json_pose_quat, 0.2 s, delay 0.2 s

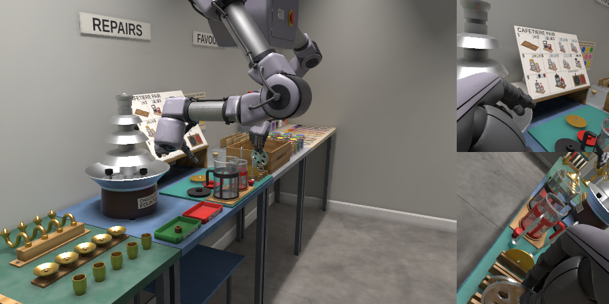R 174 -530 131, 7 -1 -100, 4 100 -1, 0, tips 15 39 124, 21 52 125, 5 52 125, -12 42 56, -28 39 52. L 200 82 241, -6 -73 -68, -92 31 -25, 96, tips 15 11 123, 26 -103 125, 5 -104 125, -16 -104 122, -40 -101 104. Base. Camera -425 1047 513, 42 -88 -23, -90 -44 1
{"right": {"position": [0.174, -0.530, 0.131], "rotation": [0.035, 0.018, 0.999, -0.004], "gripper": 0.000, "thumb": [0.015, 0.039, 0.124], "index": [0.021, 0.052, 0.125], "middle": [0.005, 0.052, 0.125], "ring": [-0.012, 0.042, 0.056], "little": [-0.028, 0.039, 0.052]}, "left": {"position": [0.200, 0.082, 0.241], "rotation": [0.243, 0.493, -0.772, 0.319], "gripper": 0.096, "thumb": [0.015, 0.011, 0.123], "index": [0.026, -0.103, 0.125], "middle": [0.005, -0.104, 0.125], "ring": [-0.016, -0.104, 0.122], "little": [-0.040, -0.101, 0.104]}, "base": [0.000, 0.000, 0.000]}

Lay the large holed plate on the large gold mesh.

{"right": {"position": [0.244, -0.525, 0.165], "rotation": [-0.066, 0.217, 0.974, -0.011], "thumb": [0.016, 0.049, 0.120], "index": [0.020, 0.045, 0.123], "middle": [0.005, 0.046, 0.122], "little": [-0.027, 0.039, 0.051]}, "left": {"rotation": [0.242, 0.493, -0.772, 0.319], "thumb": [0.015, 0.011, 0.124], "index": [0.026, -0.104, 0.125], "little": [-0.039, -0.102, 0.104]}}
